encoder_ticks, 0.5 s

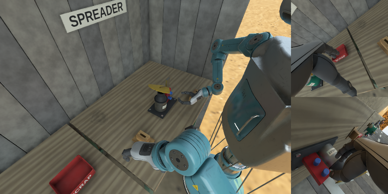R joints 42 65 -111 128 -55 -70 14, 348 -270 115, 88 -44 -20, 36 87 -35, 37, tips 15 21 124, 24 73 125, 6 73 125. L joints 52 54 -31 116 57 -88 30, 489 279 321, 0 0 -100, -98 21 0, 96, tips 15 12 123, 21 -106 124, 4 -106 125. Torso joints 390. Base. Camera 438 451 784, 16 -70 -69, -98 -18 -4
2525,2784,780,3509,1425,1252,2213,37,15,21,124,24,73,125,6,73,125,2644,2661,1691,3373,2699,1045,2385,96,15,12,123,21,-106,124,4,-106,125,390,0,0,2048

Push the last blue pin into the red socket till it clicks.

2503,2768,761,3530,1404,1205,2195,40,15,19,124,24,75,125,6,75,125,2645,2661,1692,3374,2699,1045,2385,96,15,12,123,21,-106,124,4,-106,125,390,0,0,2048
